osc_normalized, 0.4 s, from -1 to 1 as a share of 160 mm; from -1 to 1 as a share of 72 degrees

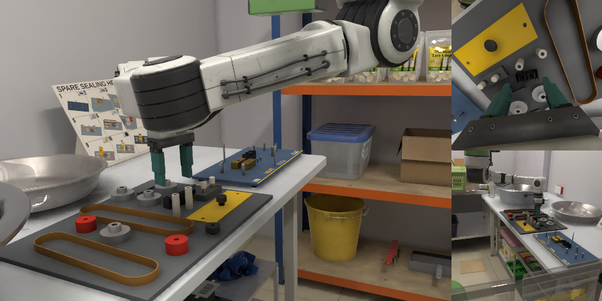R 748 26 80, 0 0 -100, 31 95 0, 64. Base. Camera 206 779 348, 46 -86 -23, -88 -47 -4

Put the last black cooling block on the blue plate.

[-0.012, 0.012, -0.222, 0.001, 0.001, 0.006, -0.37, 0.000, 0.000, 0.000]
